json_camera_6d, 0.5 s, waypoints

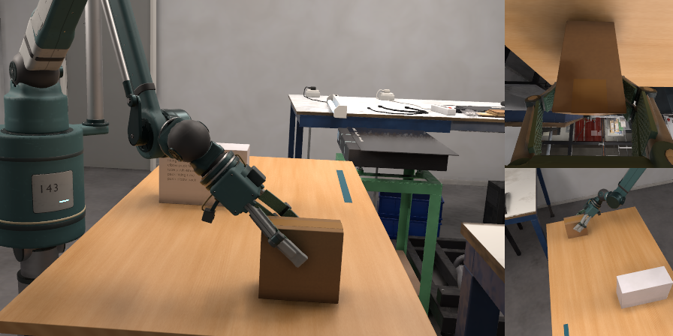R 91 157 1166, 71 69 11, 7 -22 97, 121. Camera 507, 4 -98 -22
{"arm": {"position": [0.091, 0.157, 1.166], "rotation": [-0.699, 0.686, 0.202, 0.068, -0.218, 0.974], "gripper": 0.121}}

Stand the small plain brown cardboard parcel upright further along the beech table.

{"arm": {"position": [0.027, 0.090, 1.157], "rotation": [-0.700, 0.685, 0.201, 0.068, -0.217, 0.974], "gripper": 0.164}}
